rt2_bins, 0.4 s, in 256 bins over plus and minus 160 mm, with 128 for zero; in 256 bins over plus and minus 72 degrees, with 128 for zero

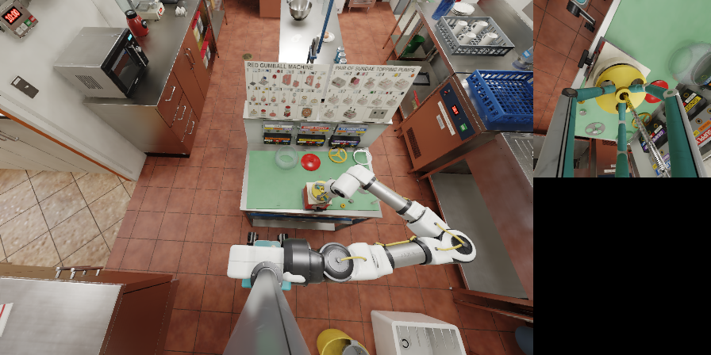R 379 -292 1098, 29 2 -96, 95 6 29, 28, tips 0 -20 199, 17 10 199, -18 10 199. Base. Camera 33 -8 2027, 40 3 -92, 6 -100 -1

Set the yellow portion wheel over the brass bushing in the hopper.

0 130 129 123 129 131 129 236 128 128 128 128 128 128 128 128 128 128 128 128
